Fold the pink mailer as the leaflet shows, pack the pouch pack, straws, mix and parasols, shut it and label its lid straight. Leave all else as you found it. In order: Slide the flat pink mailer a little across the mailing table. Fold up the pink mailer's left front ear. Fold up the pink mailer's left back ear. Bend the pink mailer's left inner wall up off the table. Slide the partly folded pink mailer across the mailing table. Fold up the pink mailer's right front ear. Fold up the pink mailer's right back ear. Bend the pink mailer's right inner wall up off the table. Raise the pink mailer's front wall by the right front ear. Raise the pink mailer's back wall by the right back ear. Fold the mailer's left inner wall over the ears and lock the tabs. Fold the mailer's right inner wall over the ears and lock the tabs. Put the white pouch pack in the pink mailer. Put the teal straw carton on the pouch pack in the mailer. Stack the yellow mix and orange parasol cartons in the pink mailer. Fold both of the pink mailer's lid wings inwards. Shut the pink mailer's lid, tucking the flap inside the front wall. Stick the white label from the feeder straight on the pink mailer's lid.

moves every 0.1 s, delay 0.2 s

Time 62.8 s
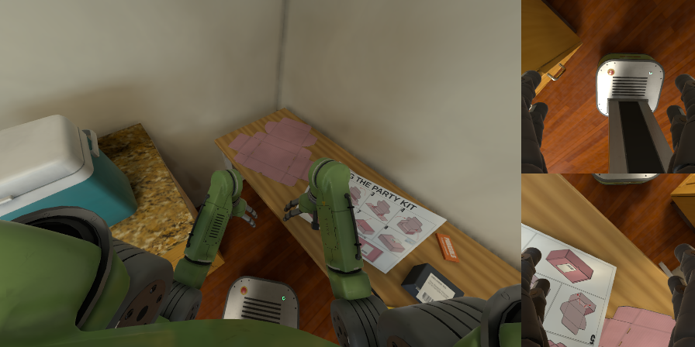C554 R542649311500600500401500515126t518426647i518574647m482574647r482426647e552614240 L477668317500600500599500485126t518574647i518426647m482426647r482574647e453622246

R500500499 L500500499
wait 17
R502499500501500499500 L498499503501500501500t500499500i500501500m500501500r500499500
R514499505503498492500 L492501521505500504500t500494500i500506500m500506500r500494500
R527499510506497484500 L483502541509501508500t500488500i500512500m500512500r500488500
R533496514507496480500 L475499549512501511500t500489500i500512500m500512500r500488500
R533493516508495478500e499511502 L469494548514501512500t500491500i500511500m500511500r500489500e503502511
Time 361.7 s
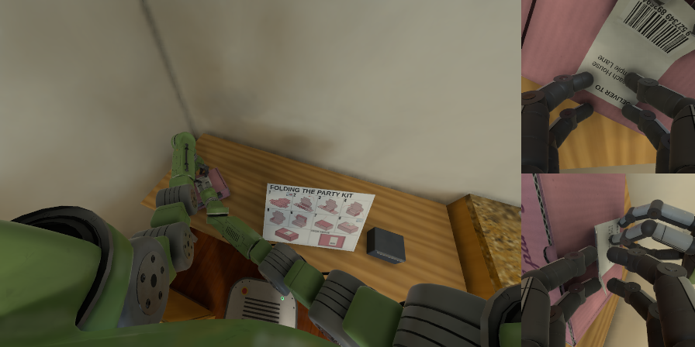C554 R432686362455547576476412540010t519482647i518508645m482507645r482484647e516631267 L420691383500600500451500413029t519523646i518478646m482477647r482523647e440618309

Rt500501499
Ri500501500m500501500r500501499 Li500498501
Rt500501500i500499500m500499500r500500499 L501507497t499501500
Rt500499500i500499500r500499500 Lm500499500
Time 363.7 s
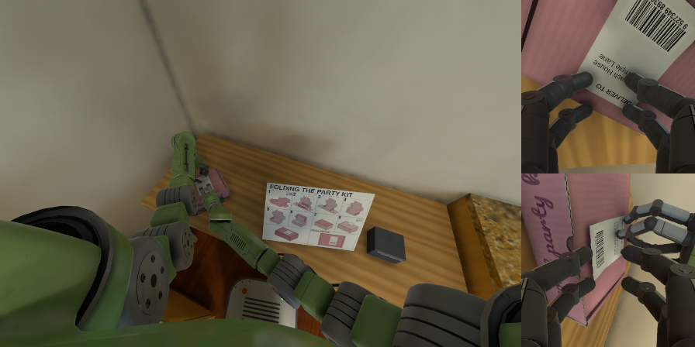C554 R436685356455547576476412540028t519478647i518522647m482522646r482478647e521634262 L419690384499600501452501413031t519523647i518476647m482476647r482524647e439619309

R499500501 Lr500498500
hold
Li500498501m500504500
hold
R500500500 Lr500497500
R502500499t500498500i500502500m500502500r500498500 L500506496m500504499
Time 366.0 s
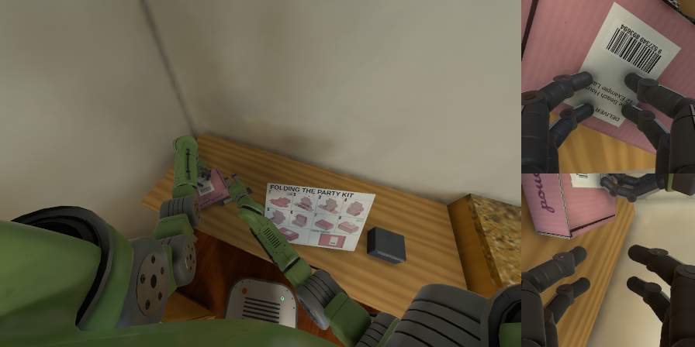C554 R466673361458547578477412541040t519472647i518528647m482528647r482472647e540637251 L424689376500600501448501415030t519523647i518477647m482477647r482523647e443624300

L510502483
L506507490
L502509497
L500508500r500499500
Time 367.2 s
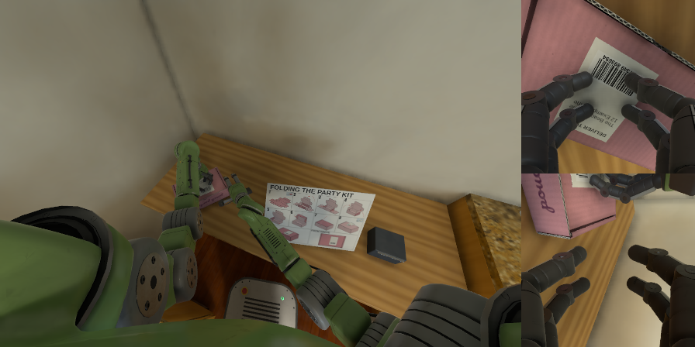C554 R466673361458547578477412541040t519472647i518528647m482528647r482472647e540637251 L427689370500600500448500415030t519523647i518477647m482477647r482523646e445627294

L504502492
L503507494
L501508498
L500507500
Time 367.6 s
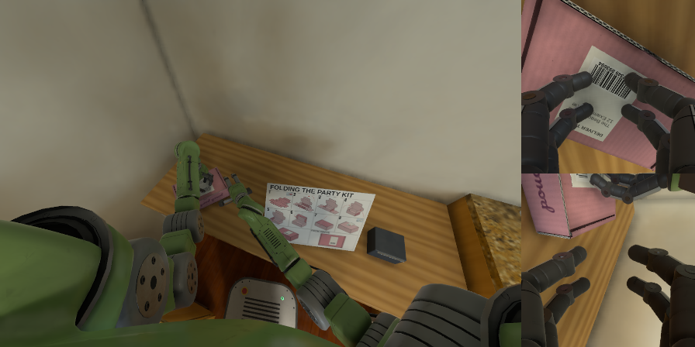C554 R466673361458547578477412541040t519472647i518528647m482528647r482472647e540637252 L429689367500600500448500415030t519523647i518477647m482476647r482523646e446629291

L500505500
hold
L500501498
L500496498
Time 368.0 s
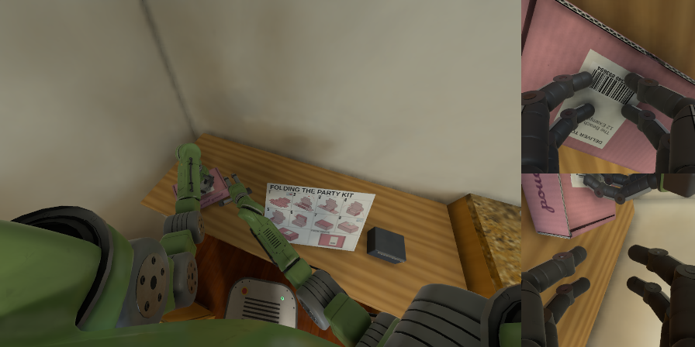C554 R466673361458547578477412541040t519472647i518528647m482528647r482472647e540637252 L429691368500600501448501415030t519523647i518477647m482478646r482523646e445629292

L500487498
L496472497
L489462492501502499500
L476465486501504498500
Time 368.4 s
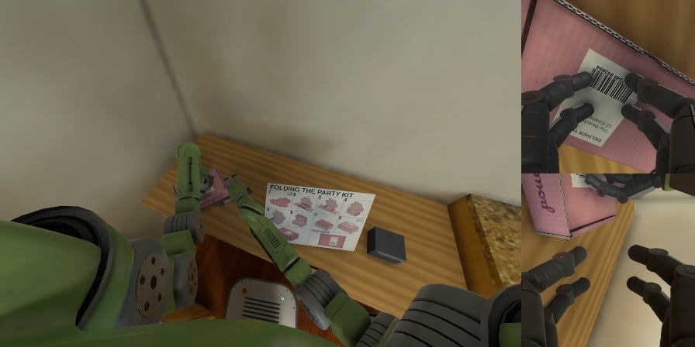C554 R466673361458547578477412541040t519472647i518528647m482528647r482472647e540637251 L429687367500600500448500415030t519523647i518477647m482477647r482523646e446627291

L464473481501506497500
L458478480501507497500
L457479479501507497500
L458479479502507497500
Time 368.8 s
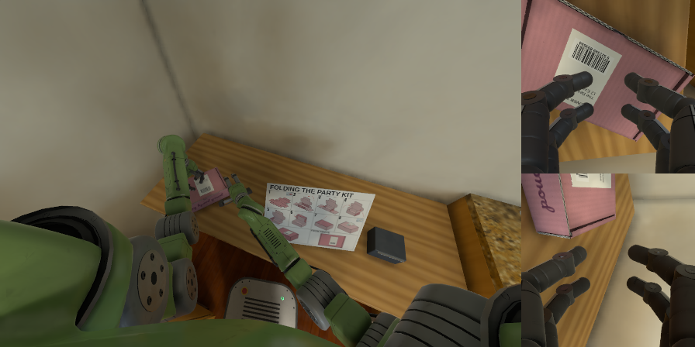C554 R466673361458547578477412541040t519472647i518528647m482528647r482472647e540637252 L416674361503600503442504419030t519523647i518477647m482477647r482523646e440624288

L462480480502507498500
L477487487
L493494495
hold
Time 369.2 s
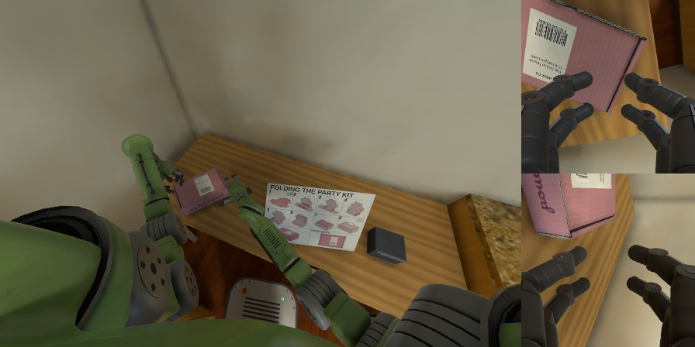C554 R467673361458547578477412541040t519472647i518528647m482528647r482472647e540637251 L400665353508600505434509425030t519523647i518477647m482477647r482523646e434621285

hold
hold
hold
R501499498
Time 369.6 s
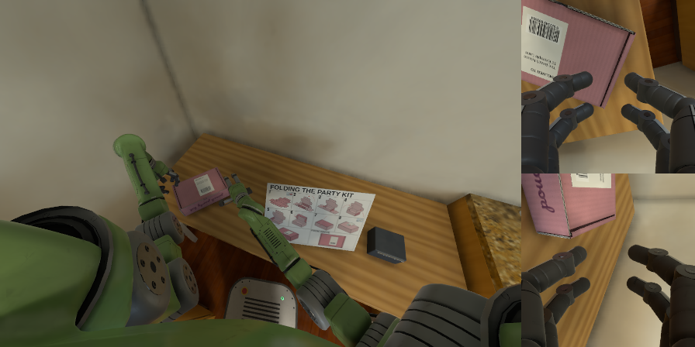C554 R466673361458547578477412541040t519472647i518528647m482528647r482472647e540637251 L399665353507600505434508425030t519523647i518477647m482477647r482523646e433621286

R501498497
hold
hold
hold
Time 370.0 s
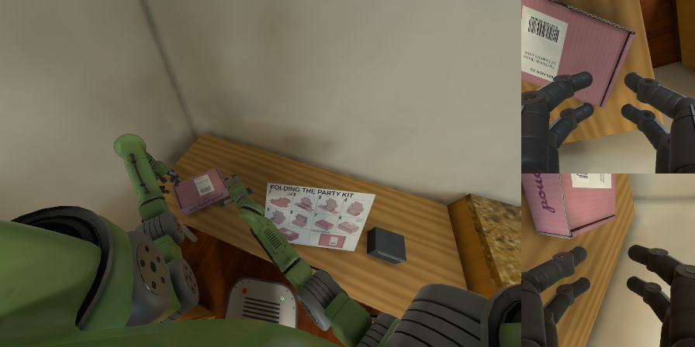C554 R467673361458547578477412541040t519472647i518528647m482528647r482472647e541637251 L399665353507600505434508425030t519523647i518477647m482477647r482523646e433621286

hold
hold
hold
hold
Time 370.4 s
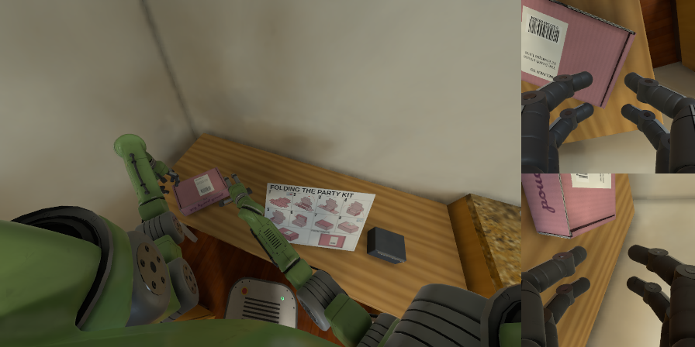C554 R467673361458547578477412541040t519472647i518528647m482528647r482472647e540637251 L399665353507600504434508425030t519523647i518477647m482477647r482523646e433621286

hold
hold
hold
hold
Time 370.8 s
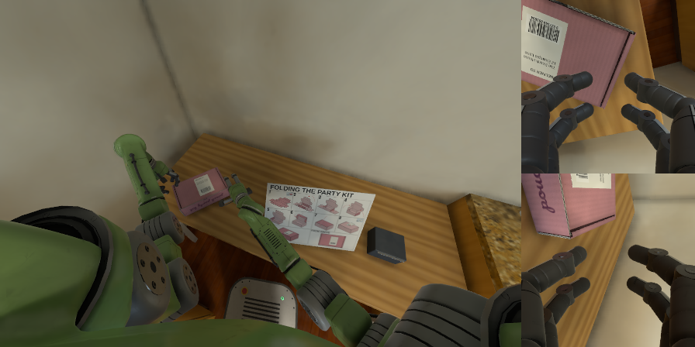C554 R467673361458547578477412541040t519472647i518528647m482528647r482472647e540637251 L399665353507600505434508425030t519523647i518477647m482477647r482523646e433621286

done
